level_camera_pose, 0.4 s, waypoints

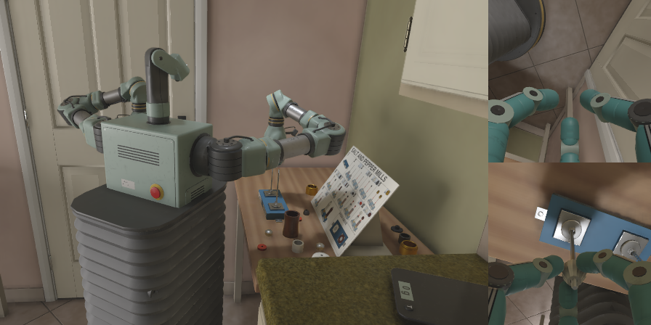R 134 439 1297, 0 100 -1, -9 -1 -100, 18, tips 0 -15 144, 16 7 145, -17 8 145. L -408 420 1370, 0 100 0, -89 0 45, 23, tips 0 20 147, 17 -10 147, -17 -10 147. Base. Camera 605, 1 33 95, 100 -4 0
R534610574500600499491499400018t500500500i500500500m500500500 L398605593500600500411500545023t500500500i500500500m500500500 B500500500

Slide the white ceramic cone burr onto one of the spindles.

R534621574497597474492474404003i495499498m506498498 L398605592501600500411501545025t500501500i500500501
